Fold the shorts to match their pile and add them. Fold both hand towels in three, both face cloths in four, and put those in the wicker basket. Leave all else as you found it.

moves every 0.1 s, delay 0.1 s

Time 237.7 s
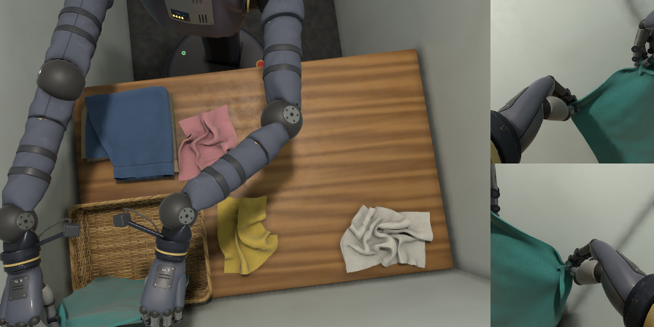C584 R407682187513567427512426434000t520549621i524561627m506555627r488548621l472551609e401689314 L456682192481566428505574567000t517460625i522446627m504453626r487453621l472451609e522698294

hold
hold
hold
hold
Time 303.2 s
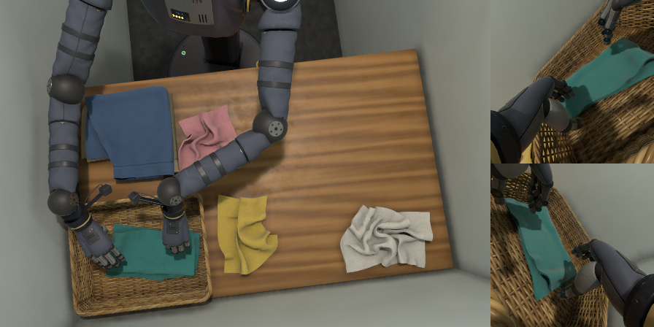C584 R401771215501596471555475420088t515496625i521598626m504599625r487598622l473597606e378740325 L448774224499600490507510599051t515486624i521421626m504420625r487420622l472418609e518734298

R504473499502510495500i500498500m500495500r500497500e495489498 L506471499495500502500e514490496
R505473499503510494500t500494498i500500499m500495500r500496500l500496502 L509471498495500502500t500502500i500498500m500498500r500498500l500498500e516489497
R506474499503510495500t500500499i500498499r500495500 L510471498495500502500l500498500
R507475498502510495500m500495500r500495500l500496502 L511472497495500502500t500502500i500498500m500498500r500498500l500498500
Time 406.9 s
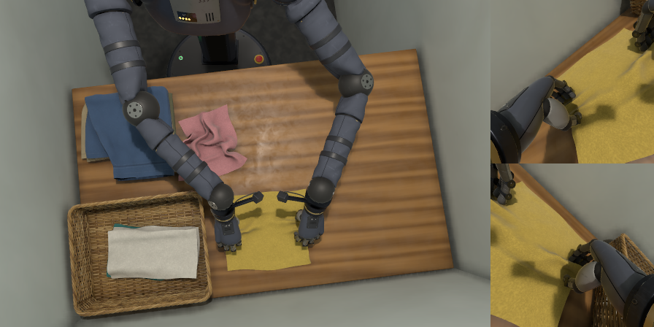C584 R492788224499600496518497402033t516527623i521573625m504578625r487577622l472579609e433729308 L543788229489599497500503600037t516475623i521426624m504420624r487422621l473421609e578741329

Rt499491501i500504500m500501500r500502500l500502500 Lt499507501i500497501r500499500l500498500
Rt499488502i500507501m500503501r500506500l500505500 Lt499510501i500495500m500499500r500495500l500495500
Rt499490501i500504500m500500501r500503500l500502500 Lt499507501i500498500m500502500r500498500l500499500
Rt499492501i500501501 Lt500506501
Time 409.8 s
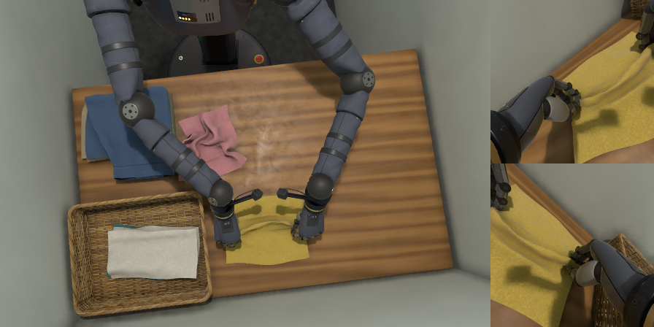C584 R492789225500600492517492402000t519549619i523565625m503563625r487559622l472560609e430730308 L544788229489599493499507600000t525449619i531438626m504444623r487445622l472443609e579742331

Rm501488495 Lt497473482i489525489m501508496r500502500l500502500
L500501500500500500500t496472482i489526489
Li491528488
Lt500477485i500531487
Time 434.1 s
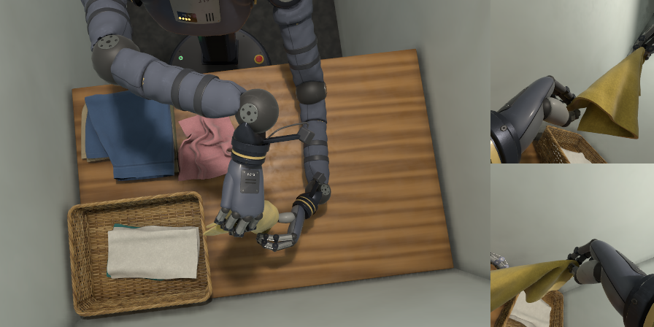C584 R497675241468583455513456411000t517554619i526563627m504562627r487553621l473555609e439668317 L511730228402484486479552583007t515467624i521446626m504445625r487446622l473444609e552766332

Lt500496500i500506498m500505500r500506500l500505500
Lt500495500m500505500l500504500
Lt500494500m500504500
Lt500496499i500503499m500501499
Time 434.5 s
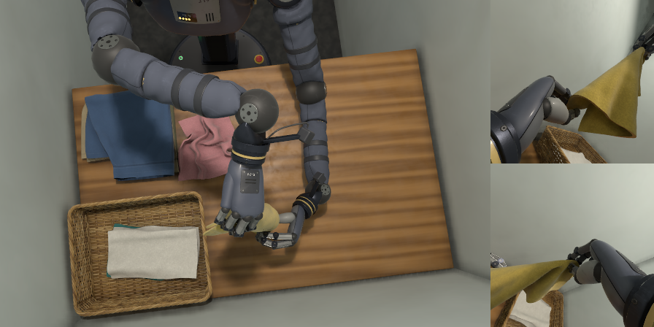C584 R497675241468583455513456411000t517554619i526563627m504562627r487553621l473555609e439668317 L511730228402484486479552583000t515465625i521449625m504451626r487452622l472450609e552766332

Lt501483494i499509497m500505497
Lt504467484i498518492m501510494
Lt507454472i497526486m501514492
Lt507455473
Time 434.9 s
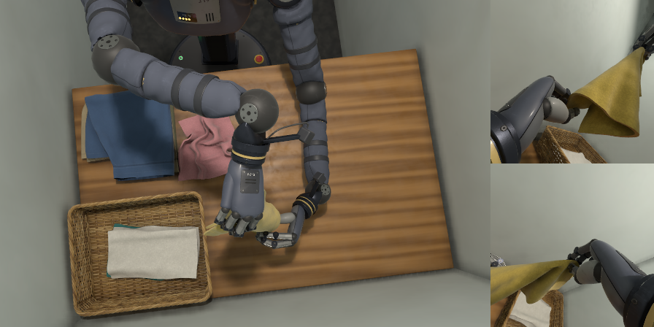C584 R497675241468583455513456411000t517554619i526563627m504562627r487553621l473555609e439668317 L511730228402483486479552583000t515463625i521450626m505452625r487453622l472451609e552766332

hold
hold
hold
hold
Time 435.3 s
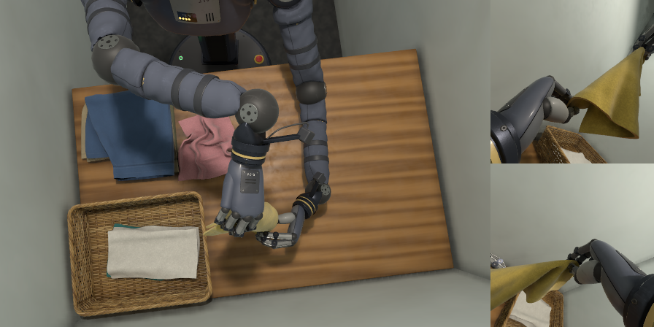C584 R497675241468583455513456411000t517554619i526563627m504562627r487553621l473555609e439668317 L511730228402483486479552583000t515462624i521449626m504453625r487453622l472451609e552766332

hold
hold
R497502500500499498500 L505495501501499497500
R493506499501498497500 L510491502502498494500
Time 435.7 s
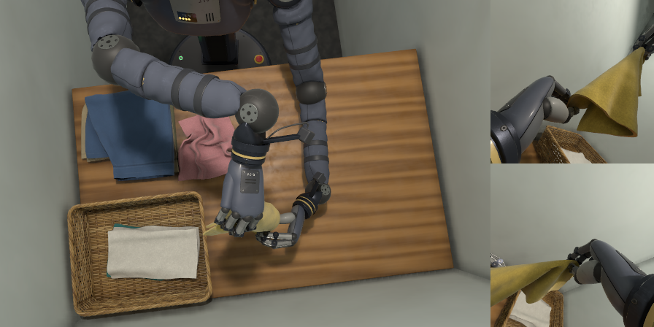C584 R497675241468583455513456411000t517554619i526563627m504562627r487553621l473555609e439668317 L511730228402483486479552583000t515461624i521449626m504453625r487453622l472451609e552766332

R489510498502498495500e477498494 L515485504503496491500
R488514499502497493500e473496494 L519481505504495489500
R489515500502496492500e472501492 L521478506505495487500
R491517500503496492500e475508491 L521476507505495487500
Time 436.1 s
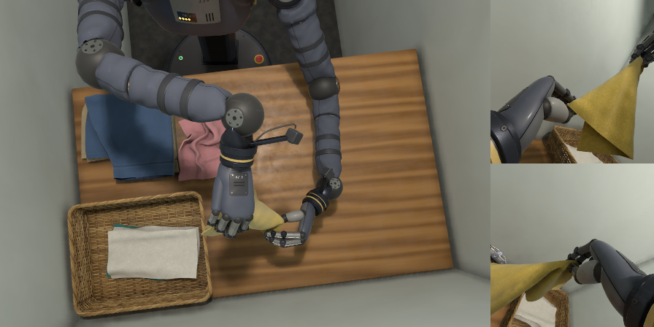C584 R494679240476586455513457411000t517554619i526563627m504562627r487553621l473555609e430668315 L517725229402496480481550584000t515461624i521449626m504453625r487453622l472451609e563762334

R493518499503497493500e478510491 L521475507504494487500e545465511
R495519500503497493500e480511492 L520475508504495487500
R497519501503497492500e481512493 L518475508504495486500
R498519501504497492500 L516476508503496486500
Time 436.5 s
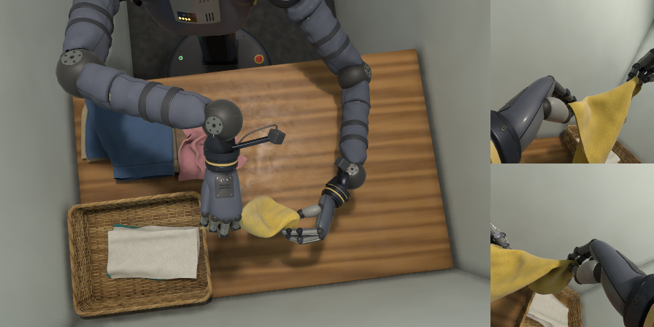C584 R491687240488590458513459410000t517554619i526563627m504562627r487553621l473555609e420672311 L526716232405517473484548586000t515461624i521449626m504453625r487453622l472451609e582747338

R499517500505497492500 L514476508503497486500
R500518500506497492500 L513477507503497486500
R501518501506497492500 L514476507503497486500
R503519502506497492500 L513476508503497486500
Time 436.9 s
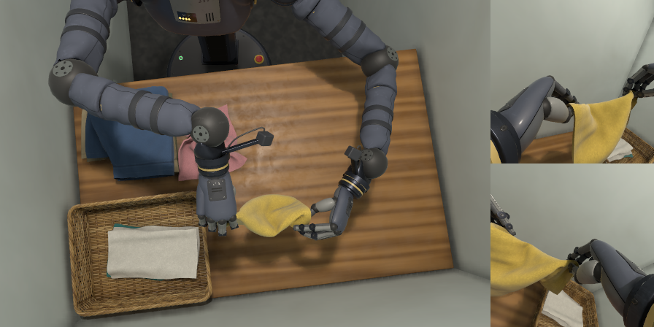C584 R491695240501593464512464408000t517554619i526563627m504562627r487553621l473555609e414678308 L533706235412537469489547588000t516461624i521449626m504454625r487453622l472451609e593731342

R504520502506497492500 L513475508502496486500
R505521503506496492500 L513474507502497486500
R505522503505497492500 L513473508503497486500
R506521503505497492500e492514497 L511474508503497486500
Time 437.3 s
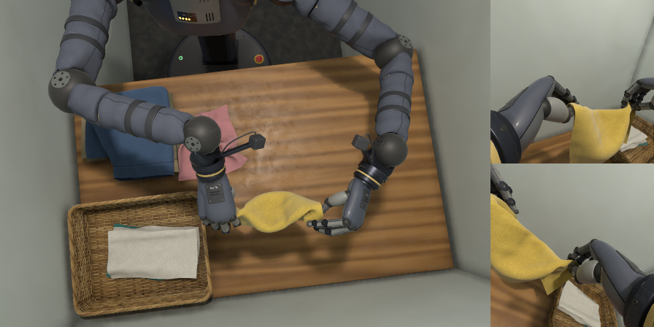C584 R494704242513595472513471405000t517554619i526563627m504562627r487553621l473555609e410685306 L539696238423555467494545589000t516460624i521449626m505454624r487453622l472451609e596719342

R506518503505497493500 L509478507502497488500
R504513502503498495500 L506484505502498492500
R503507501 L503492502501499496500
R501501501501500499500
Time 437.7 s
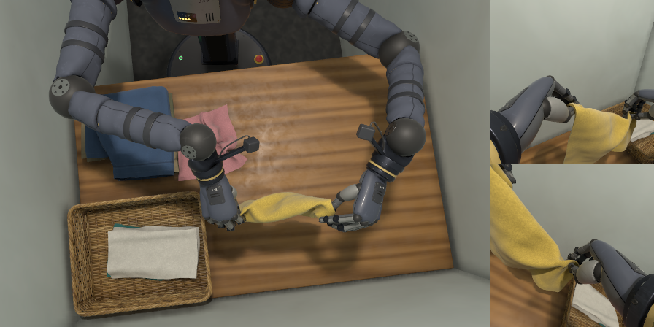C584 R496712243523595479514475404000t517554619i526563627m504562627r487553621l473555609e407690305 L544688241435568466498542591000t516460624i521448626m505454624r487453622l472451609e596712341

L500500500
R500500500500500500500
hold
hold
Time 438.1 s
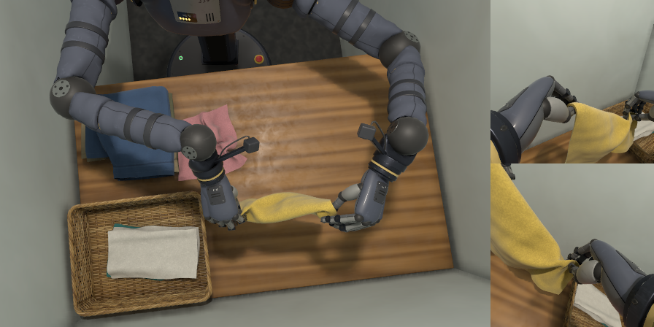C584 R497712243524595480514476404000t517554619i526563627m504562627r487553621l473555609e407691305 L544687241436569466498542591000t516460624i521448626m505454624r487453622l472451609e596712340

hold
L499499501
hold
hold
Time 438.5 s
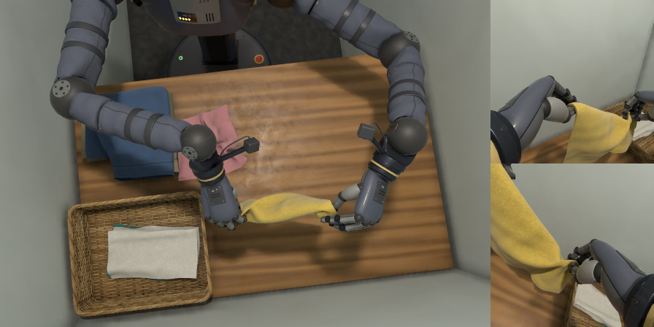C584 R497712243524595480514476404000t517554619i526563627m504562627r487553621l473555609e407691305 L544687241436569466498542591000t516460624i521448626m505454624r487453622l472451609e596712340

hold
hold
L500500500
hold
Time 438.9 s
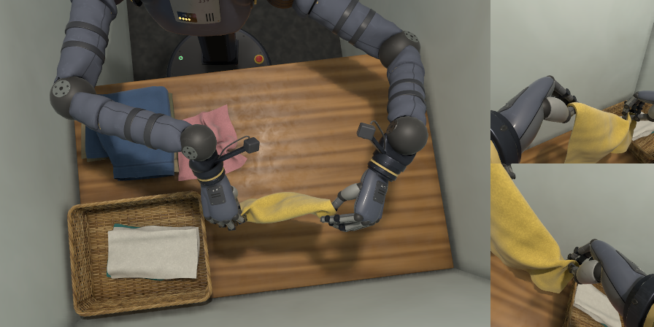C584 R497712243524595480514476404000t517554619i526563627m504562627r487553621l473555609e407691305 L544687241436569466498542591000t516460624i521448626m505454624r487453622l472451609e596712340

hold
Rt503522486i494474489m501485493
Rt500505496i495484494m501492495r500505500l499505500
Rt499484504i497496498m501499498r500509500l500507500
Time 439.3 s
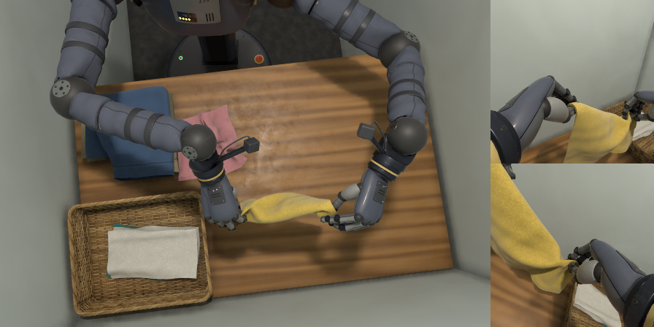C584 R497712243524595480514476404000t516554619i524563627m503562627r487553621l473555609e407691305 L544687241436569466498542591000t516460624i521448626m505454624r487453622l472451609e596712340

Rt502477506i501500499m502500498r500510500l500507500
Rt502475506l500507500
Rt502480504m501501499
Rt500493501
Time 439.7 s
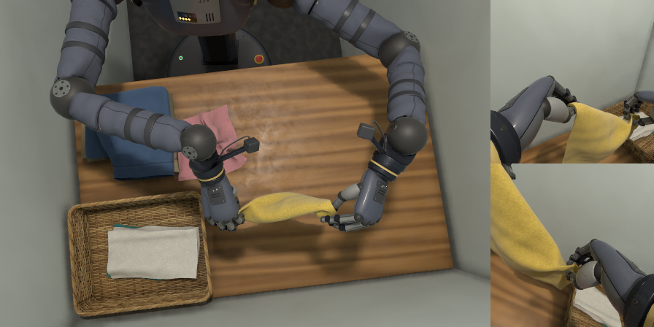C584 R497712243524595480514476404014t515534623i521562625m504564625r487563621l473563609e407691305 L544687241436569466498542591000t516460624i521448626m505454624r487453622l472451609e596712340

Rt500501500i499501500
Rt499502500i499504500m500502500r500503500l500503500
Ri499505500m500503500
Rt500497500i499508500m500505500r500505500l500505500
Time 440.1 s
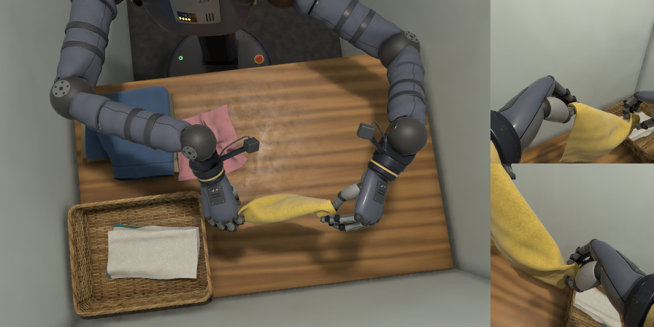C584 R497712243524595480514476404022t515528625i521564625m504565625r487564621l472566609e407691305 L544687241436569466498542591000t516460624i521448626m505454624r487453622l472451609e596712340

Rm501504499
Ri500506499m501503499
Ri500504500
Rt500496500i500505500m501502500r500503500l500503500
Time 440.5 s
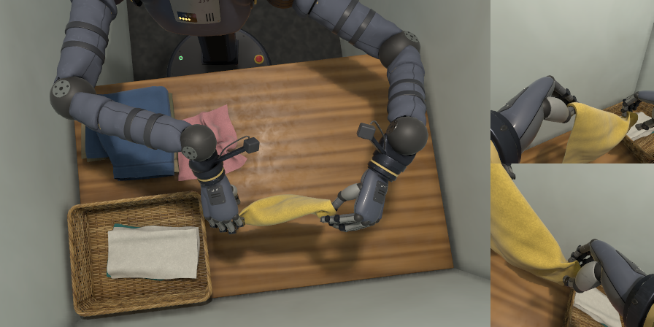C584 R497712243524595480514476404031t515525625i521571625m504572625r487569621l472571609e407691305 L544687241436569466498542591000t516460624i521448626m505454624r487453622l472451609e596712340

hold
Ri499505500m500501500r500503500l500503500
Ri499503500
hold
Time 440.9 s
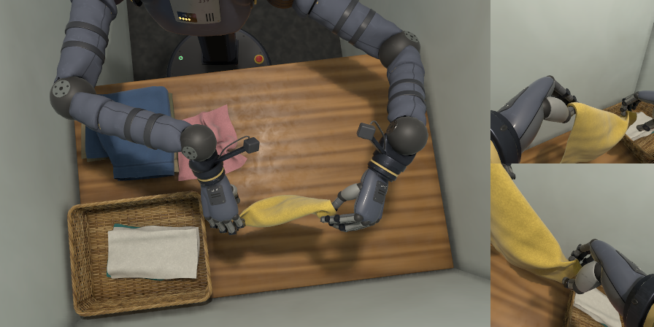C584 R497712243524595480514476404038t515522625i521574625m504575625r487572621l472574609e407691305 L544687241436569466498542591000t516460624i521448626m505454624r487453622l472451609e596712340

Rm501498500
R498501501501500499500i500500501m501497500
R496502501502501496500m501496500
R494505501503501493500i500500501
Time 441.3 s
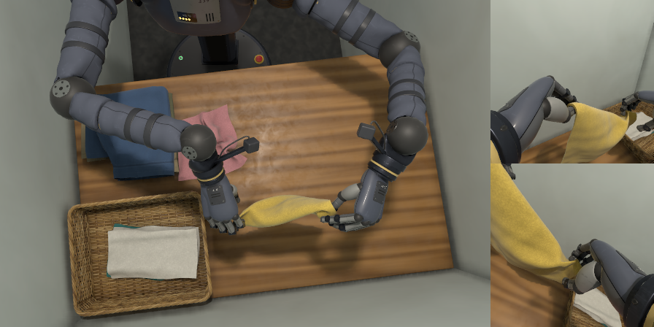C584 R497712243525595480514476404039t515521625i521575625m504575625r487573622l472574609e407691305 L544687241436569466498542591000t516460624i521448626m505454624r487453622l472451609e596712340

R492507501504501490500i499500500m501496499
R490509501505502488500
R490509501506502487500m500496499
R491510501506502487500i499501500
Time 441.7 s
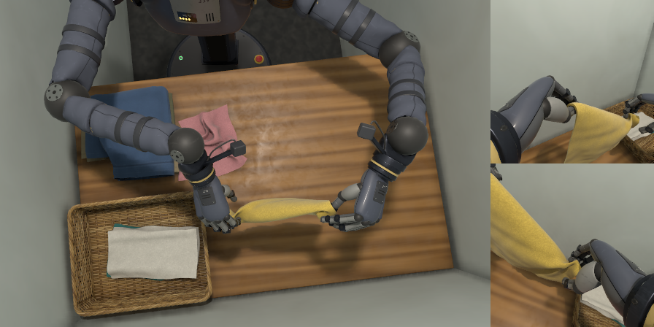C584 R494715244537592485508480402037t515521625i521572625m504573625r487573622l472574609e401697305 L544687241436569466498542591000t516460624i521448626m505454624r487453622l472451609e596712340

R491509502506501487500
R491508502505501489500
R493506501504501491500
R496504501502501494500
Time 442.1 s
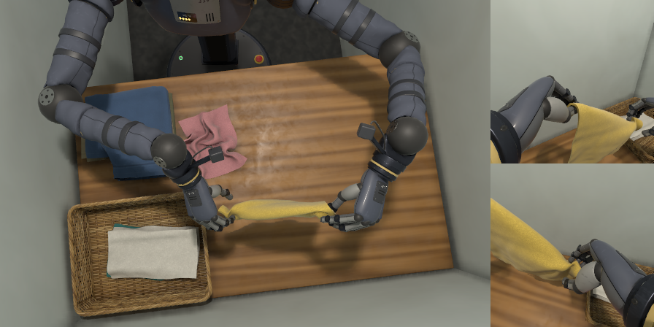C584 R491718245553584491503488401036t515521625i521572625m504572625r487573622l472574609e393704305 L544687241436569466498542591000t516460624i521448626m505454624r487453622l472451609e596712340

Rm501498500e496500501
R500500500i500502500
hold
hold
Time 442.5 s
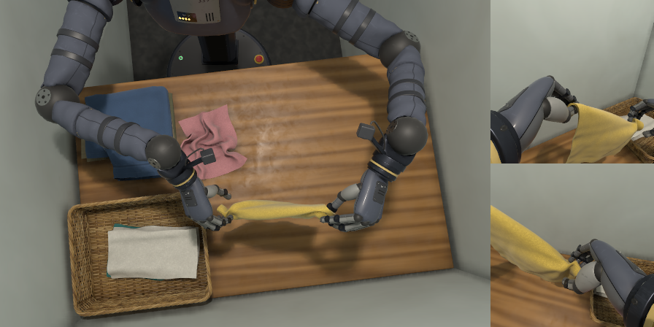C584 R490719245558581492502489401036t515521625i521572625m504572625r487573622l472574609e391706306 L544687241436569466498542591000t516460624i521448626m505454624r487453622l472451609e596711341

hold
Ri500501501m501499500
hold
hold
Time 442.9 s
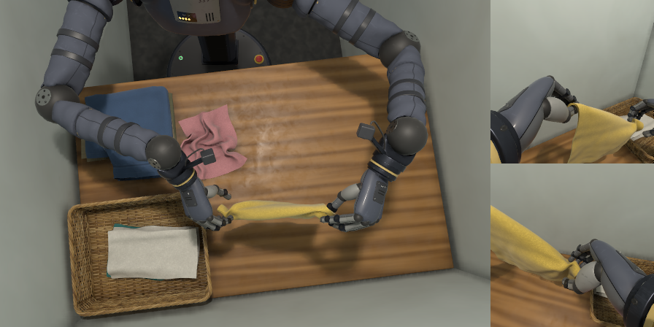C584 R490720245558581492502489401036t515521625i521573625m504572625r487573622l472574609e391706306 L544687241436569466498542591000t516460624i521448626m505454624r487453622l472451609e596711341

Rm500499499
Ri499500500
hold
hold
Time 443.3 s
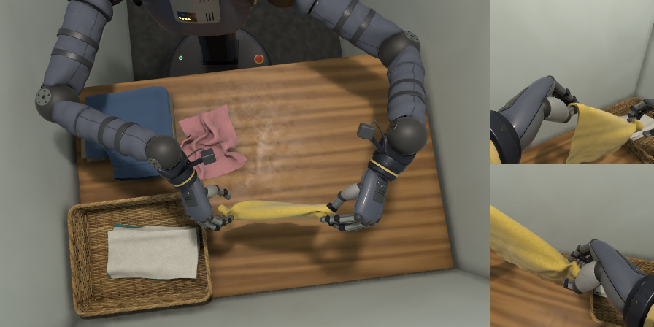C584 R490720245557581492502489401036t515521625i521573626m504572625r487573622l472574609e391706306 L544687241436569466498542591000t516460624i521448626m505454624r487453622l472451609e596711341

Ri499500499
Rm500501500
hold
hold
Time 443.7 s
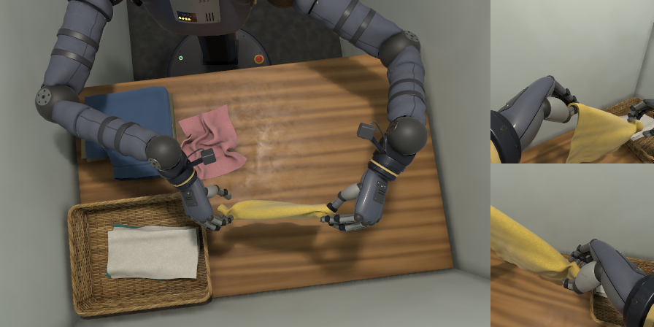C584 R490719245557581492502489401036t515521625i521573625m504571625r487573621l472574609e391706306 L544687241436569466498542591000t516460624i521448626m505454624r487453622l472451609e596711341

hold
Ri500499500
hold
hold
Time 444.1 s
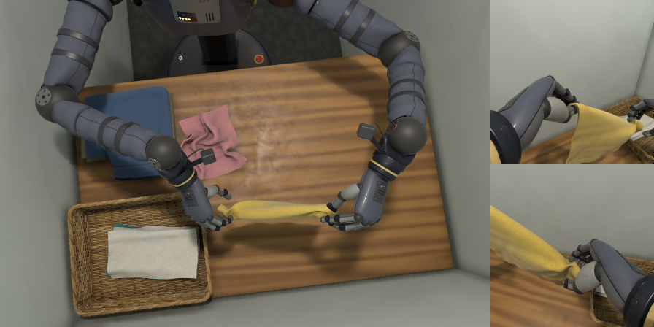C584 R490720245557581492502489401036t515521625i521573625m504572625r487573621l472574609e391706306 L544687241436569466498542591000t516460624i521448626m505454624r487453622l472451609e596711341

Rm500501501
Ri500498500
hold
hold
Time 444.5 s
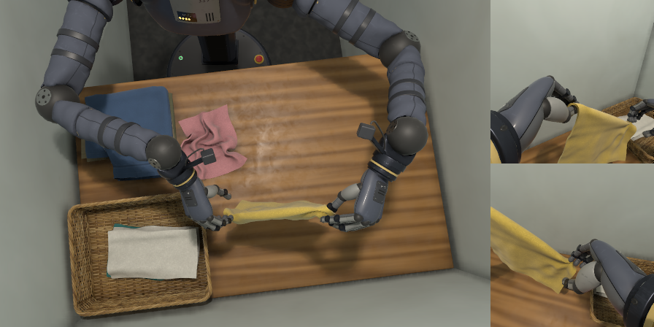C584 R490720245557581492502489401036t515521625i521573625m504572626r487573621l472574609e391706306 L544687241436569466498542591000t516460624i521448626m505454624r487453622l472451609e596711341

hold
Ri500501500
hold
hold
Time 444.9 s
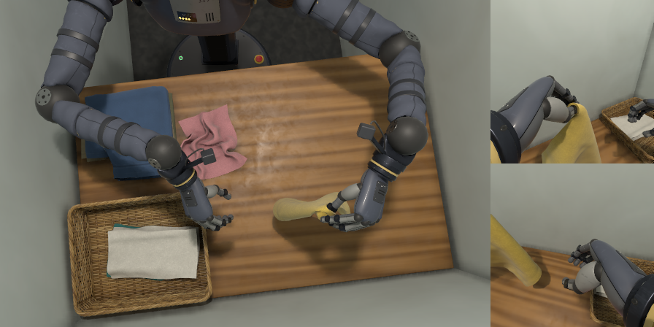C584 R490720245557581492502489401036t515521625i521571625m504573626r487573621l472574609e391706306 L544687241436569466498542591000t516460624i521448626m505454624r487453622l472451609e596711341

hold
hold
hold
hold
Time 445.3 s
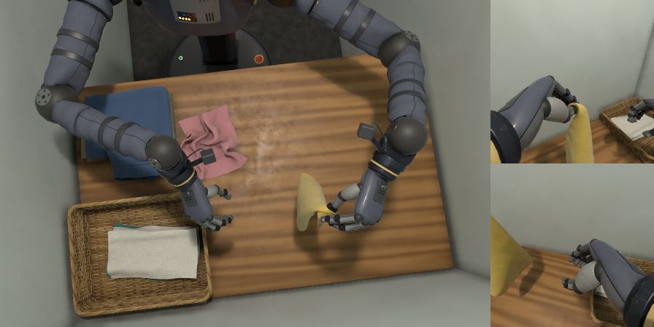C584 R490720245557581492502489401036t515521625i521572625m504573626r487573622l472574609e391706306 L544687241436569466498542591000t516460624i521448626m505454624r487453622l472451609e596711341

hold
hold
hold
hold
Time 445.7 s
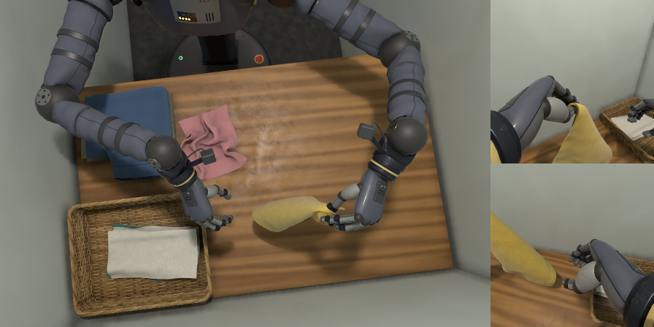C584 R490720245557581492502489401036t515521625i521572625m504573626r487573622l472574609e391706306 L544687241436569466498542591000t516460624i521448626m505454624r487453622l472451609e596711341

hold
hold
hold
hold
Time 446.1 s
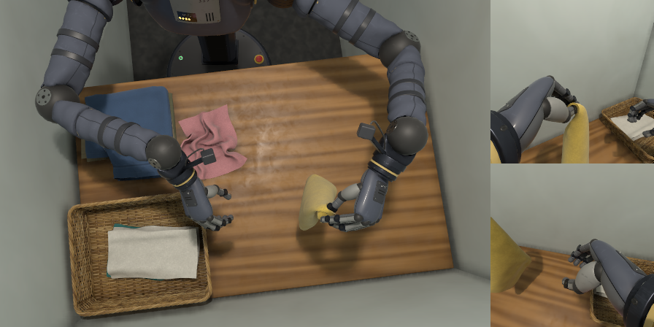C584 R490720245557581492502489401036t515521625i521572625m504573626r487573622l472574609e391706306 L544687241436569466498542591000t516460624i521448626m505454624r487453622l472451609e596711341

hold
hold
hold
hold
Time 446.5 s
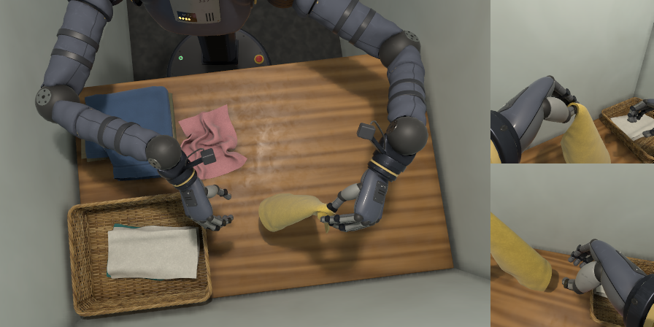C584 R490720245557581492502489401036t515521625i521572625m504573626r487573621l472574609e391706306 L544687241436569466498542591000t516460624i521448626m505454624r487453622l472451609e596711341

hold
hold
hold
hold
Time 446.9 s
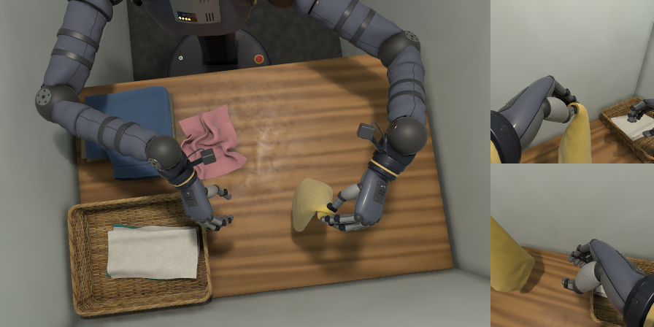C584 R490720245557581492502489401036t515521625i521572625m504573626r487573621l472574609e391706306 L544687241436569466498542591000t516460624i521448626m505454624r487453622l472451609e596711341

hold
hold
hold
hold
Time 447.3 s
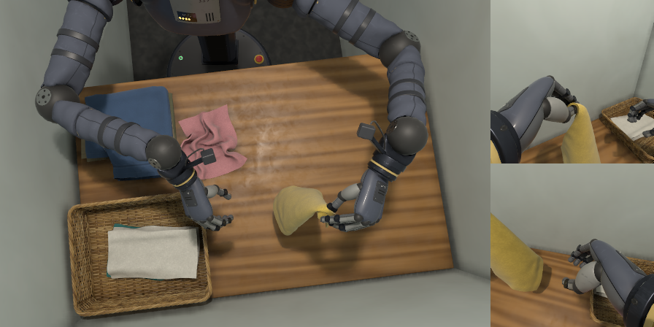C584 R490720245557581492502489401036t515521625i521572625m504573626r487573622l472574609e391706306 L544687241436569466498542591000t516460624i521448626m505454624r487453622l472451609e596711341

hold
hold
hold
hold
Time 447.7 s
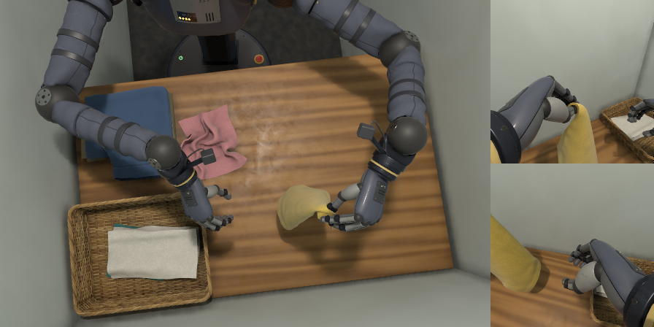C584 R490720245557581492502489401036t515521625i521572625m504573626r487573621l472574609e391706306 L544687241436569466498542591000t516460624i521448626m505454624r487453622l472451609e596711341

hold
hold
hold
hold
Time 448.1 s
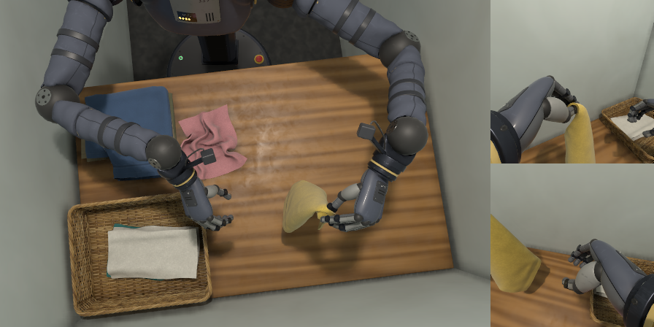C584 R490720245557581492502489401036t515521625i521572625m504573626r487573621l472574609e391706306 L544687241436569466498542591000t516460624i521448626m505454624r487453622l472451609e596711341

hold
hold
hold
hold
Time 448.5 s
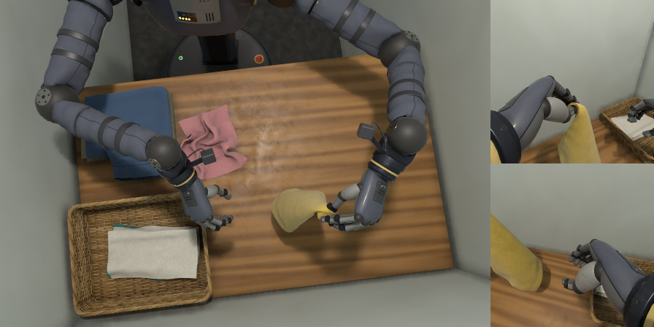C584 R490720245557581492502489401036t515521625i521572625m504573626r487573622l472574609e391706306 L544687241436569466498542591000t516460624i521448626m505454624r487453622l472451609e596711341

hold
hold
hold
hold
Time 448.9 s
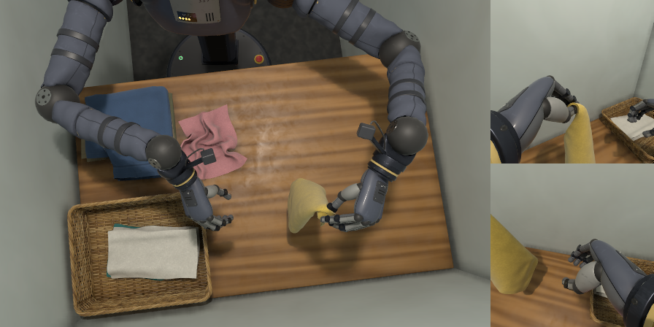C584 R490720245557581492502489401036t515521625i521572625m504573626r487573622l472574609e391706306 L544687241436569466498542591000t516460624i521448626m505454624r487453622l472451609e596711341

hold
hold
hold
hold
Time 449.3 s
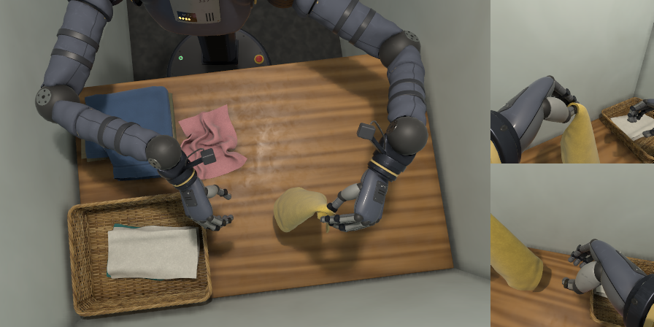C584 R490720245557581492502489401036t515521625i521572625m504573626r487573622l472574609e391706306 L544687241436569466498542591000t516460624i521448626m505454624r487453622l472451609e596711341

hold
hold
hold
hold
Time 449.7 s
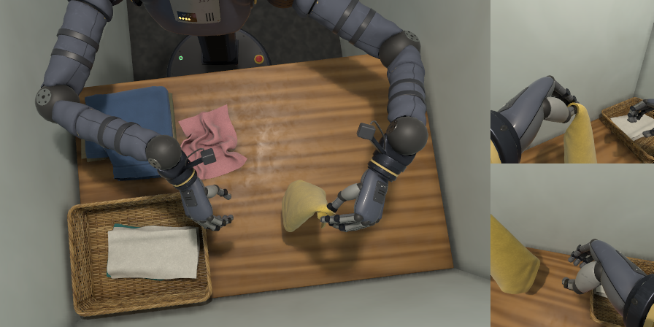C584 R490720245557581492502489401036t515521625i521572625m504573626r487573622l472574609e391706306 L544687241436569466498542591000t516460624i521448626m505454624r487453622l472451609e596711341

hold
hold
hold
hold
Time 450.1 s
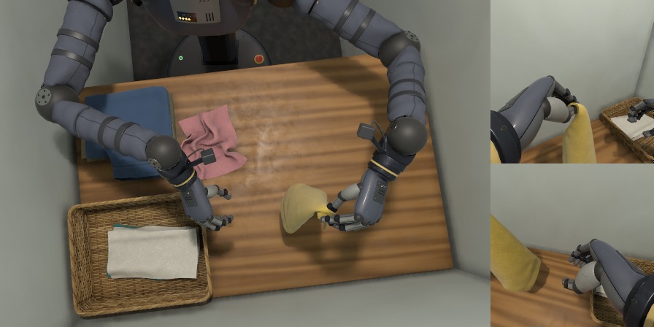C584 R490720245557581492502489401036t515521625i521572625m504573626r487573622l472574609e391706306 L544687241436569466498542591000t516460624i521448626m505454624r487453622l472451609e596711341

hold
hold
hold
hold
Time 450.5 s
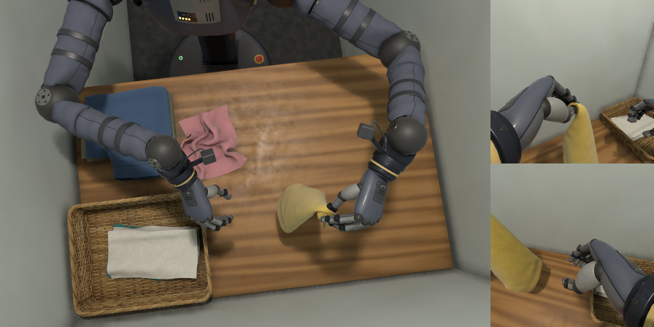C584 R490720245557581492502489401036t515521625i521572625m504573626r487573622l472574609e391706306 L544687241436569466498542591000t516460624i521448626m505454624r487453622l472451609e596711341

hold
hold
hold
hold
